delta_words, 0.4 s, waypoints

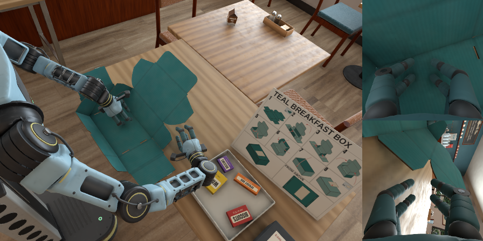R 101 841 563, -33 27 90, -10 -96 25, 30, tips 18 -23 131, 19 23 131, -19 23 131, -19 -23 131. L -140 872 651, 44 88 17, 35 0 -94, 30, tips 18 23 131, 19 -23 131, -19 -23 131, -19 23 130. Base. Camera 899, 9 80 59, 99 -11 0

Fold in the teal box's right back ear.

R left 76 up 4 near 30 tipaway 1 ccw 7 open 1t500500500i500500500m500500500 L down 7 away 1 tipaway 0 close 1t500501501i500500500m500501500r500501501 B500500500
